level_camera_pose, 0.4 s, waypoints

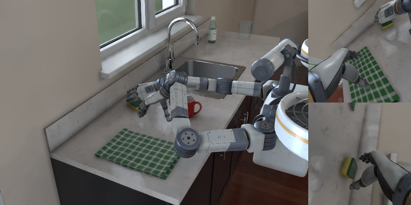R -97 783 1480, -41 64 64, -87 -6 -50, 92, tips 15 -7 124, 21 100 125, 4 100 125, -12 101 122, -28 101 104. L -7 692 1150, 0 100 0, 88 0 -47, 96, tips 15 12 123, 21 -106 124, 4 -106 125, -13 -107 122, -28 -104 102. Camera 1749, -1 48 88, 100 2 0
R476696620459564564413494450092t500500500i500500500m500500500r500500500l500500500 L498673537500600500588500453096t500500500i500500500m500500500r500500500l500500500

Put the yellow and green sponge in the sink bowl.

R476705620458564564413494450093l500501500
